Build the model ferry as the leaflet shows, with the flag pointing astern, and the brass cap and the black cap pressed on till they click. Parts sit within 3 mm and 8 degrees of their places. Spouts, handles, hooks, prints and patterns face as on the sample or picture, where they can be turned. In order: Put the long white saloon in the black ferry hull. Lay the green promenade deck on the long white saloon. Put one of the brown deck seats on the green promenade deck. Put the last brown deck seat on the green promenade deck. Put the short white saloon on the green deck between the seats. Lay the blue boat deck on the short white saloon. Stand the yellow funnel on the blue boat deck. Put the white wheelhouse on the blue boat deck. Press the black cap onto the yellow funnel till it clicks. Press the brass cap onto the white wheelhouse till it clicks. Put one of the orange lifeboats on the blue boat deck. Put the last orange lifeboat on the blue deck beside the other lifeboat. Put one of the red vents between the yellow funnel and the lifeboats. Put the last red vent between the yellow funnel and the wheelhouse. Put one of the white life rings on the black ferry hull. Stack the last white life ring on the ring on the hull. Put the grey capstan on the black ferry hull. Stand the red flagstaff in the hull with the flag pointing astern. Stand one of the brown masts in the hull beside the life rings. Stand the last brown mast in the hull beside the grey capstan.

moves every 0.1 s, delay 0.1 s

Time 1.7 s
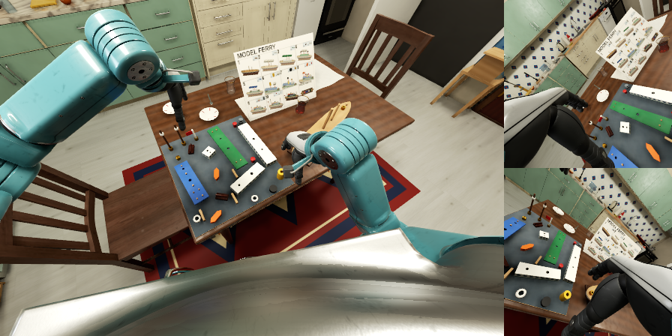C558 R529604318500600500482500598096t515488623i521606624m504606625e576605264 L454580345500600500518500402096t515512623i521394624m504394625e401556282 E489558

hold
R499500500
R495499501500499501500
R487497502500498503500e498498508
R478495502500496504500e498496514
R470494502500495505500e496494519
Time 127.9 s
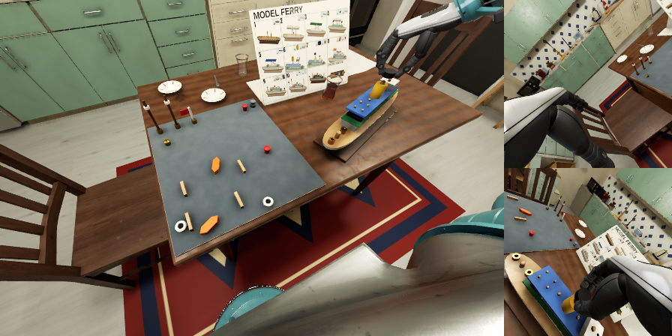C554 R593559369499600498421500562023t516526624i523564625m506565625e621533291 L384509254500600500542500409096t515512623i521394624m504394625e374516190 E474554

hold
R499500500501500500500
R500500500
hold
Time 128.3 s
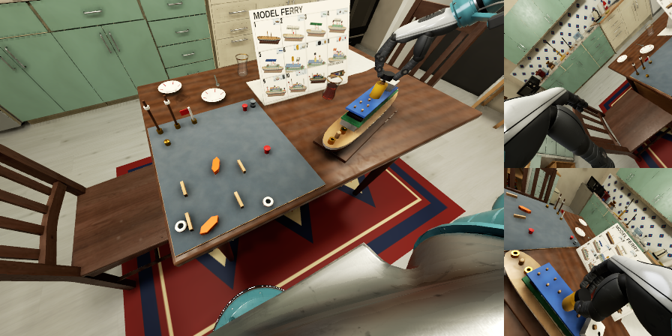C554 R593559369499600499421500562023t515526624i524563625m506565625e621533290 L384509254500600500542500409096t515512623i521394624m504394625e375516190 E474554

R500500500
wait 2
R499501500501500501500
R499503500502500501500
R499505499502500501500
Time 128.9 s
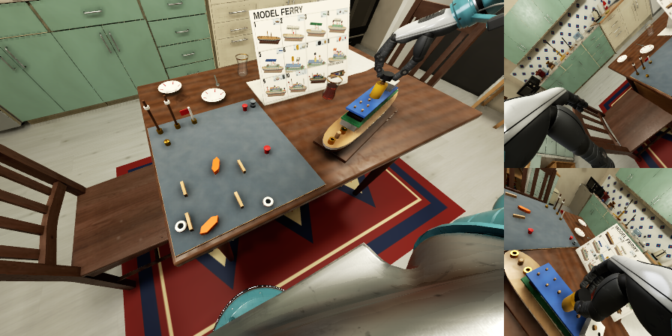C554 R593560369498600500421499562023t515526624i524563625m506565625e621533290 L384509254500600500542500409096t515512623i521394624m504394625e375516190 E474554

R499507499
R500508500
R501508500
R500505500
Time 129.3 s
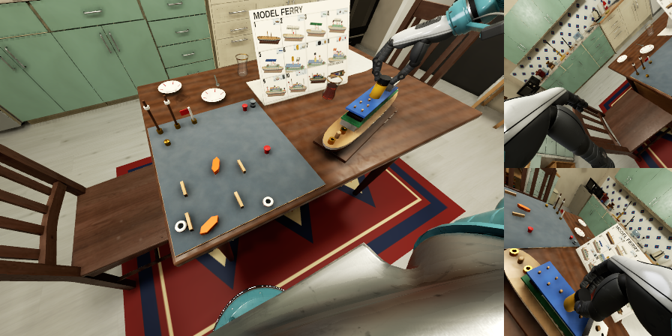C554 R593563369498600501421497562023t515526624i524563625m506565625e622534288 L384509254500600500542500409096t515512623i521394624m504394625e375516190 E474554

hold
R500502500
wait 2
Rt501505499i499498500m500497499
Rt500499500i500499500m500499500
Ri500501500m500501500
Rt500499500i500502500m500502500
Rt500498500i500503500m500503500
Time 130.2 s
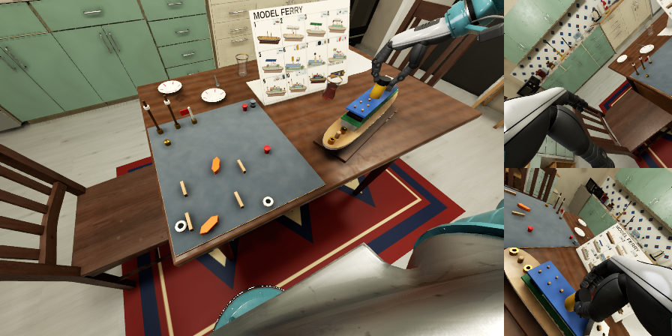C554 R593563369498600502421497562025t515524624i524563625m506565625e622534288 L384509254500600500542500409096t515512623i521394624m504394625e375516190 E474554

Ri500503500m500503500
Rt500498500
Rt500499500i500504500m500503500
R500498500t500500501
R500495500
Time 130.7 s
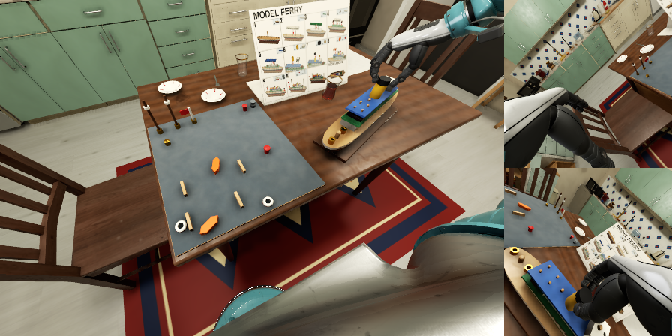C554 R593563369498600501421497562031t515522624i524568625m506569625e622534288 L384509254500600500542500409096t515512623i521394624m504394625e375516190 E474554

R500492500
R500491500i500501500
R501492500t500507500i500496501m500495500
R501494501499500498500
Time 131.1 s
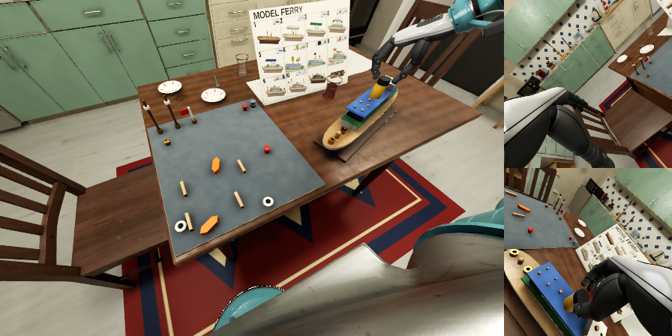C554 R593561369498600501421497562033t515523625i524570625m506571625e622533289 L384509254500600500542500409096t515512623i521394624m504394625e375516190 E474554

R501496501498501498500t500507499i500495500m500495500
R500498500t500506500i500493500m500495500
Rt500505500i500493500m500495500
Rt500504500i500494500m500495500
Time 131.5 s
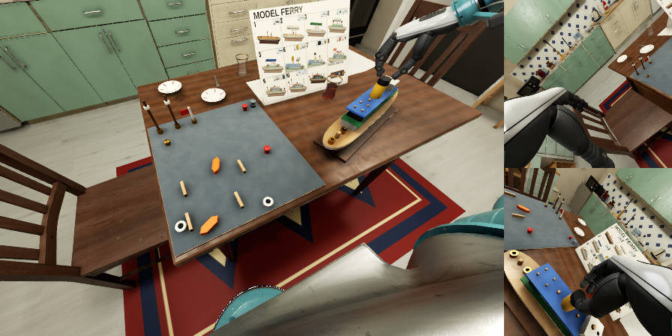C554 R593559369500600500422500562020t515530624i524565626m506565626e621533290 L384509254500600500542500409096t515512623i521394624m504394625e375516190 E474554

Rt500505500i499493500m500494500
Rt500505500i500493500m500494500
Rt500505500i500493500m500494500
Rt500506500i500494499m500494500
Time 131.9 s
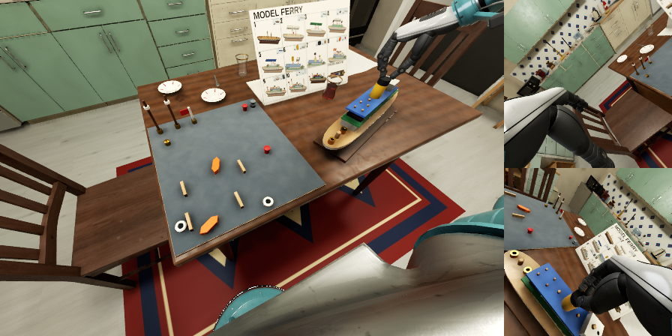C554 R593559369500600500422500562005t515536625i524555626m506557626e621533290 L384509254500600500542500409096t515512623i521394624m504394625e375516190 E474554

R500501500t500506500m500494500
R500502500t500503499i499497499m500498499
R500503500t501507498i499496499m500497498
R500503500t501511496i498494498m499495497
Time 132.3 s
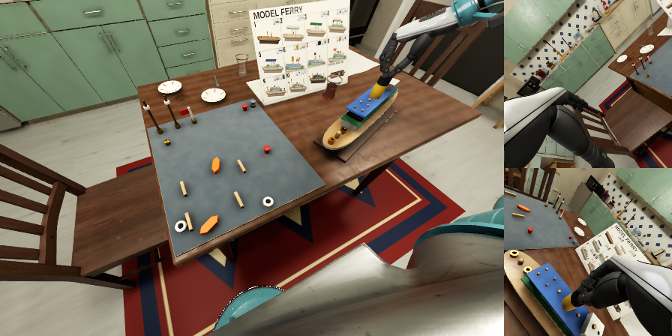C554 R593559369500600500422500562000t515541625i524551626m507552626e621533290 L384509254500600500542500409096t515512623i521394624m504394625e375516190 E474554

R500503500t501509497i499495498m499496498
R500504500t501511496i498494498m499495498
R500506501m500496498
R500508501
